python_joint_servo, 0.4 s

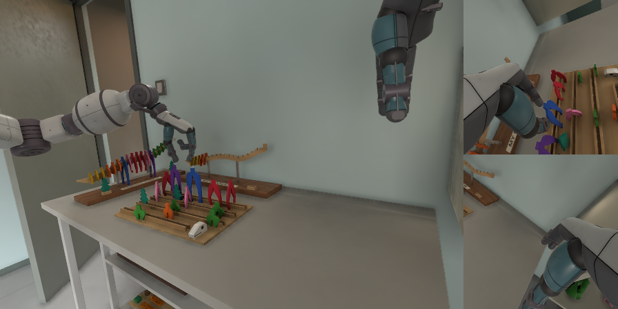R joints 44 139 -41 116 -32 21 155, 518 -620 327, 0 0 -100, 100 0 0, 119, tips 21 -14 152, 30 130 154, 6 130 155. L joints 98 36 -63 105 73 -70 2, 729 -7 181, 1 1 -100, -49 87 0, 14, tips 21 -34 153, 23 -83 155, 9 -54 93. Torso joints 387. Base. Camera 90 -601 338, 84 51 -18, 51 -86 -6
right.servo_j([0.767, 2.421, -0.713, 2.025, -0.552, 0.373, 2.709])
right.gripper.move(0.119)
right.move_thumb(0.021, -0.014, 0.152)
right.move_index(0.030, 0.130, 0.154)
right.move_middle(0.006, 0.130, 0.155)
left.servo_j([1.705, 0.622, -1.095, 1.832, 1.277, -1.224, 0.027])
left.gripper.move(0.014)
left.move_thumb(0.021, -0.034, 0.153)
left.move_index(0.023, -0.083, 0.155)
left.move_middle(0.009, -0.054, 0.093)
torso.move(0.387)
base.move(0.000, 0.000, 0.000)

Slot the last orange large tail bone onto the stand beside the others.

right.servo_j([0.765, 2.420, -0.713, 2.025, -0.552, 0.371, 2.710])
left.servo_j([1.652, 0.619, -1.117, 1.916, 1.404, -1.218, -0.201])
left.move_middle(0.009, -0.054, 0.092)
